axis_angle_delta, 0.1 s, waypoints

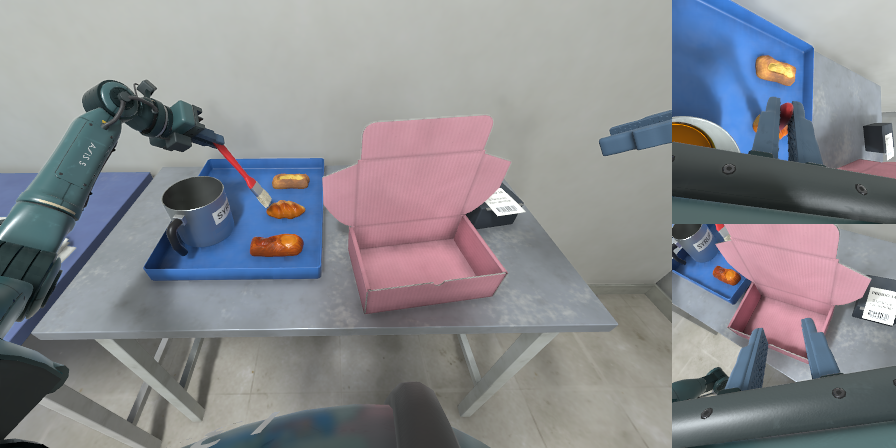R 493 -229 375, 44 63 -64, 82 -57 -1, 34. L 651 430 218, 71 -31 -63, 8 -85 51, 10. Base. Camera 110 19 530, 72 17 -68, 23 -97 0

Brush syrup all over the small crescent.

right position: -0.1 0.1 -0.1
left position: 3.4 -1.3 -2.9; rotation: -1.00 -0.10 -0.01 11.5; gripper: 0.0
base: 0.0 -0.1 0.0
